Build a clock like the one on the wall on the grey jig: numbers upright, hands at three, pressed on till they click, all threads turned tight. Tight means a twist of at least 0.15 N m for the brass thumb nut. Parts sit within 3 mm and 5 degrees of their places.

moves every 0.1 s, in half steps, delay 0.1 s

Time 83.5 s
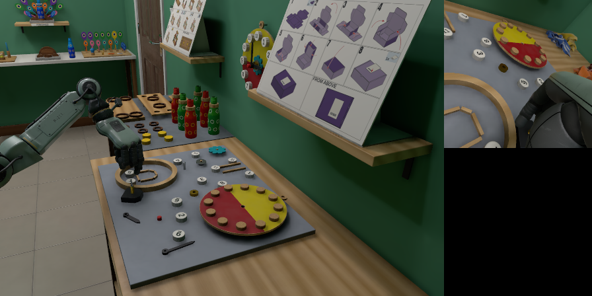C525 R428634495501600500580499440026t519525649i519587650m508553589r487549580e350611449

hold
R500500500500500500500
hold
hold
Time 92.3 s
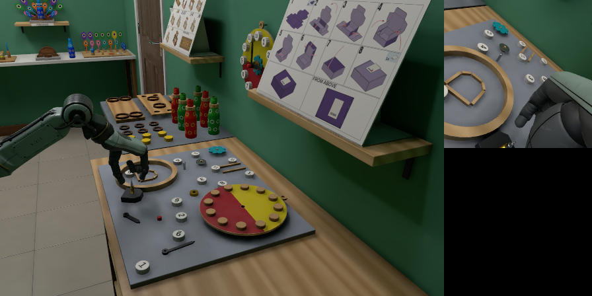C525 R433632482501600499583500555025t519526649i519587650m508552589r487548580e335610443

R475504584503438502500
R476506583502438501500
R479506580502442501500
R480508571503448502500
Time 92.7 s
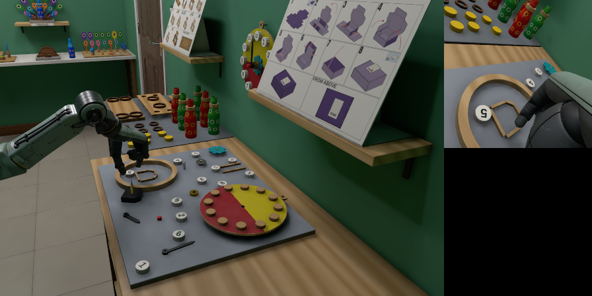C525 R428633500501600499549500587025t519526649i519587650m508552589r487548580e345611445

R484510553503460502500
R490510535502474501500
R495506519502486501500
hold
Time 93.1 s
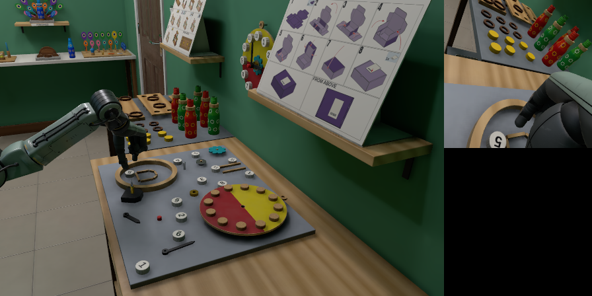C525 R425635510501600500526500597025t519526649i519587650m508552589r487548580e350611447

R500502500
hold
hold
R497508500
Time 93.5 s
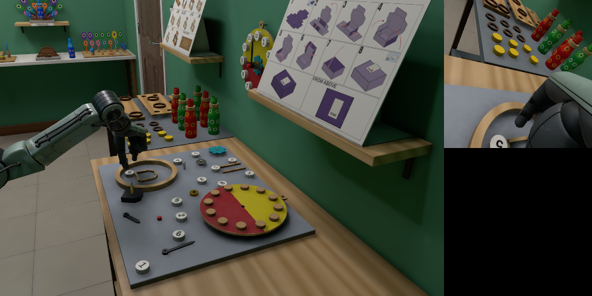C525 R425635511500600500524500597025t519526649i519587650m508552589r487548580e350611447

R492518501
R492532501
R494540501t500501500i500499500
R497536500t500505500i500495500
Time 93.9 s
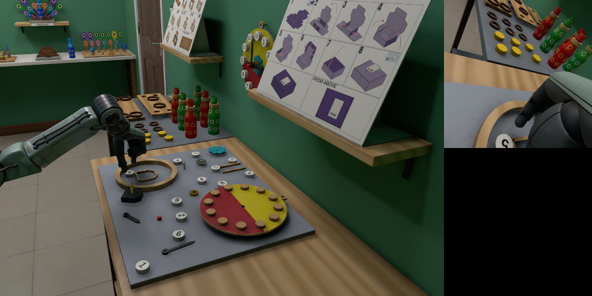C525 R424641511500600500524500597025t519526649i519587650m508552589r487548580e347611446

R500526500
R500514500t500504500i501495500
Rt500504500i501495500
R500500500i501495500
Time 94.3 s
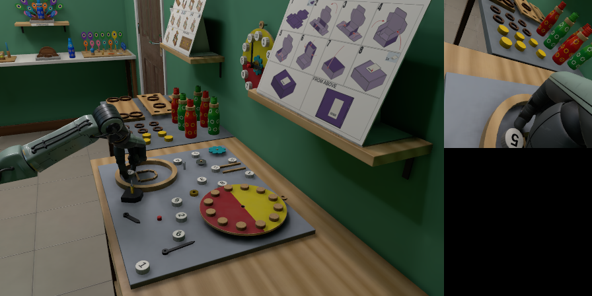C525 R424645511500600500524500597017t520531649i520582650m508552589r487548580e346611446

Rt500504500i500495500
Rt500501500i500498500
Rt500506498i500494498m500500498r500500498
Rt501511497i502489497m500499496r500500496
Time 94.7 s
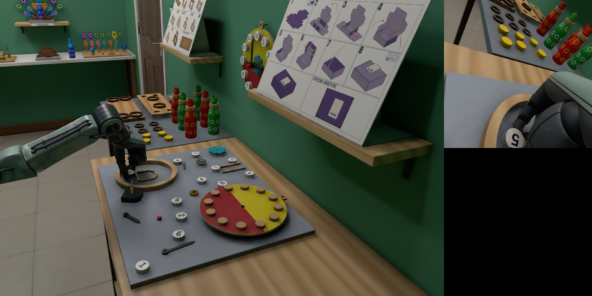C525 R424645511500600500524500597015t520532649i520580650m508552589r487548579e346611446

R500492500t501512497i502488497
R500480500t501513497m500500496r500500496
R500464500m500500496r500500497
R501452498m500500496r500500497
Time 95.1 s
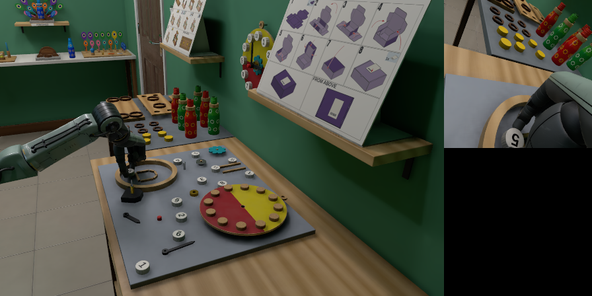C525 R424643511500600500524500597013t520533648i521578650m508551585r487549575e347611446

R512450479499496502500m500500496r500501497
R525450458499494502500
R537452440500492500500i501488497m500500496r500501497
R545454426500490500500
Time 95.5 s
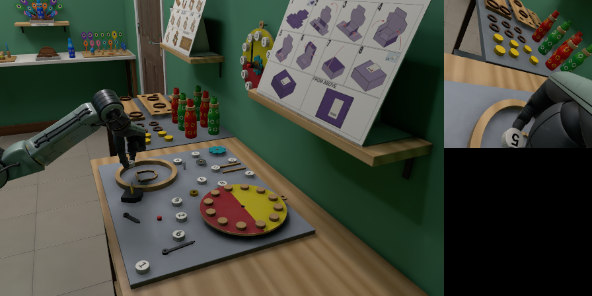C525 R427631505500600500521500598013t520533648i521578650m508552580r487550571e354611448

R548456418499490502500m500501497r500501497
R548460418499490502500
R549480417499488502500
R549502417497488500500m500502499r500501499
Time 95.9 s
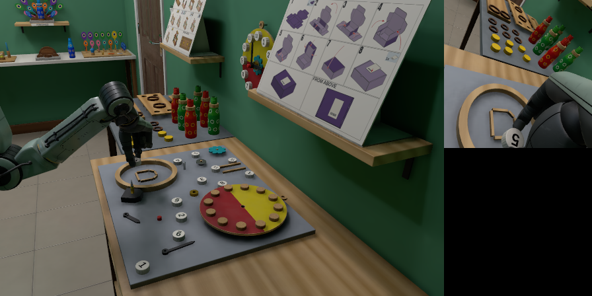C525 R436623490500600501514499599013t520533648i520578650m509553577r487550568e363610448

R546532422497490500500
R541556431497492500500
R534564440497492500500
R529560449498494499500
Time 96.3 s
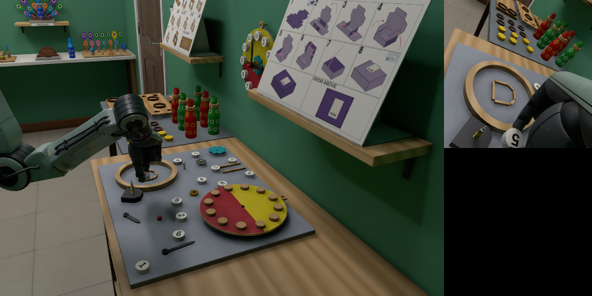C525 R447631471499600500506500600014t520533648i520578650m509554576r487551568e372608444

R521548463498496499500
R513536477
R506528489498498499500
R501524498
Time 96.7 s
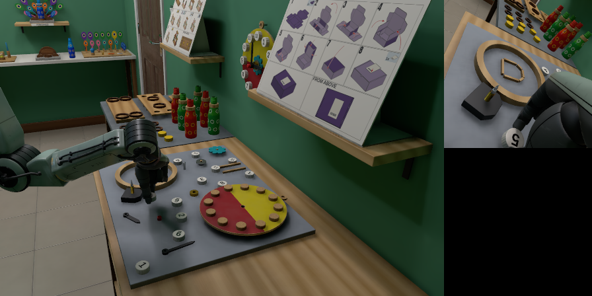C525 R450640464499600500503500600014t520533648i520578650m509554576r487551568e373607443

R499522502
R500520500
R500512500
hold
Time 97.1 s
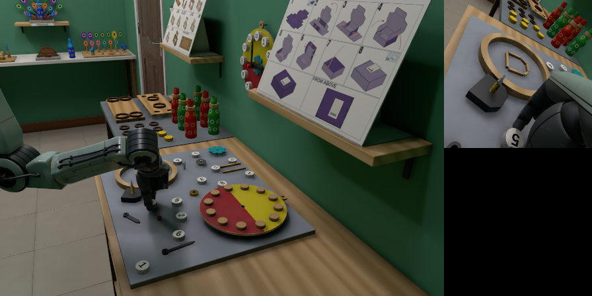C525 R451645464500600500503500600014t520533648i520578650m509554576r487551568e372608443

hold
Rt501510498i502491498
Rt500504499i500496499
Rt500499500i500501500
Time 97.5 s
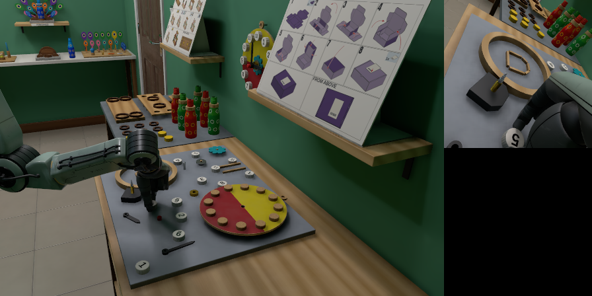C525 R451645464500600500503500600015t520533648i521578650m509554576r487551568e372608443

hold
Rt500499500i500501500
Rt500499500
Rt500497500i499502500
Rt500494500i499507500m500499503r500499503
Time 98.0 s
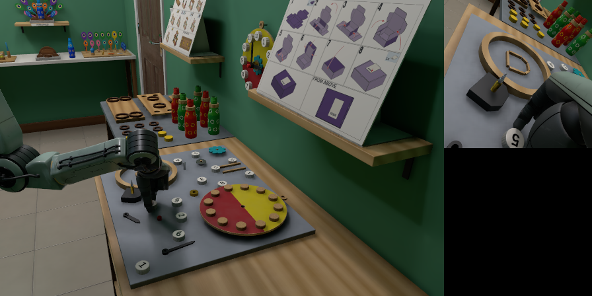C525 R451645464500600500503500600018t519530648i520581650m509554576r487551568e372608443

Ri499506500m500499507r500499506
Rt500497500r500499506
Rm499500507r500499507
Rm499500503r500499506
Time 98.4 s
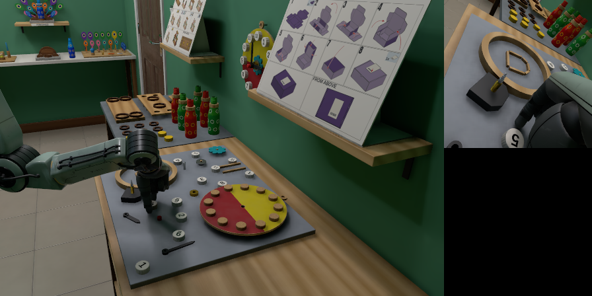C525 R451645464500600500503500600025t519526648i519587650m509553582r487550573e372608443

Rm500500503r500498505
Rm500500503r500499503
R500498500
R500492500500502500500m500500503
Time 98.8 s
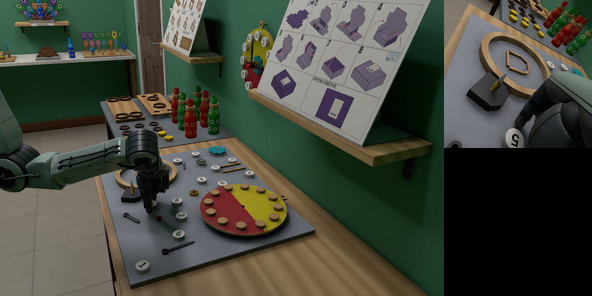C525 R451645464500600500503500600025t519526648i519587650m508553587r487548579e372608443

R500484500500504500500
R500474500500506500500m500500502
R500466500500508500500
R500468500500508500500
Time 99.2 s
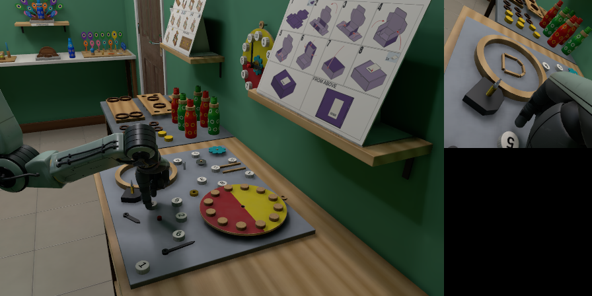C525 R451641464500600500506500600025t519526648i519587650m508553589r487548579e372608443

R500478500500506500500
R500488500
hold
hold
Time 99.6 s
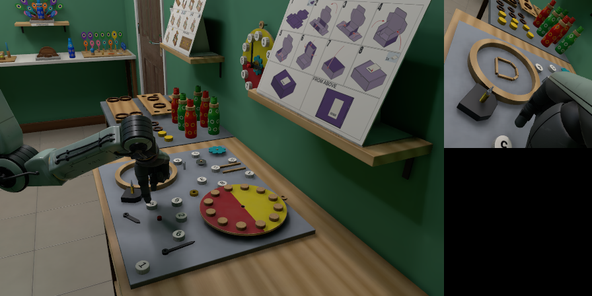C525 R451636464500600500510500600025t519526648i519587650m508553589r487548579e373608443

hold
Rt500499500i500501500m500500501
Rt500492502i501510502m499501509
Rt500479503i504522502m498511536
Rt500468500i507531500m497544555
Rt501470497i508526497m500567549
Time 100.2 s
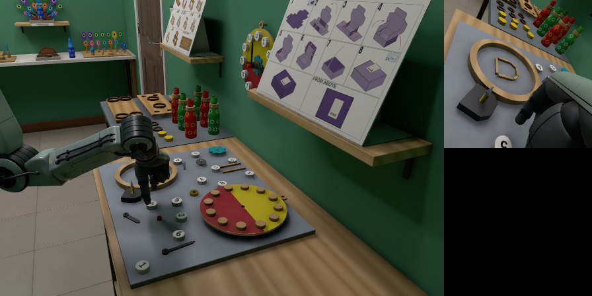C525 R451636464500600500510500600039t519517650i520598652m507553601r487548579e373608443

Ri508517497m502553526
Rm503532504
Rt500497499m502515499
hold
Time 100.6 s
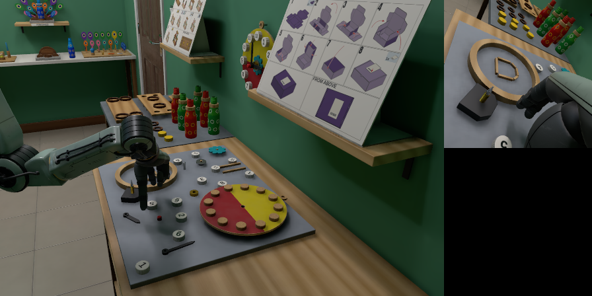C525 R451636464500600500510500600114t520488648i530623650m508618650r487548579e373608443

Rm500505500
hold
hold
hold
R496496502500508500500t500504501i500499500m500498500
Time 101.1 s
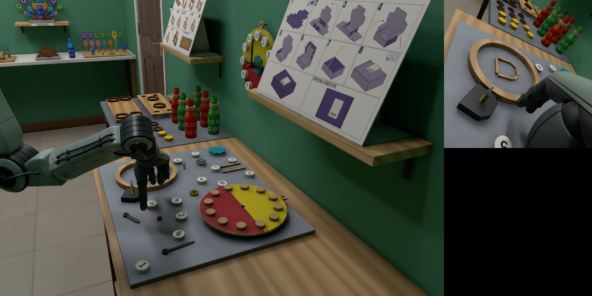C525 R451636464500600500510500600115t520487647i531623650m508626649r487548579e373608443

R494490505502518501500t500509501i500496500m500495500
R489486507500528500500t500512501i500494500m500492500
R485482509500538500500t500512501i500494499m500490501
R480480512500548500500t500511500i501495498m500489500
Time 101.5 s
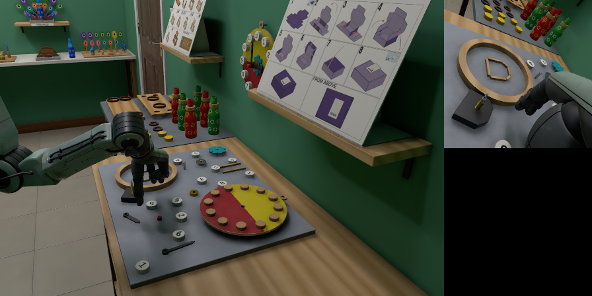C525 R449634465499600500530500595098t520499649i530615651m508618650r487548579e366609444

R479480514500554500500t500511500i501494499m500489500
R477480513500556500500t500510500i500492500m500489500
R477480513501556498500t500506500i500490500m500489500
R479480514501556498500t500504500i500491500m500495500
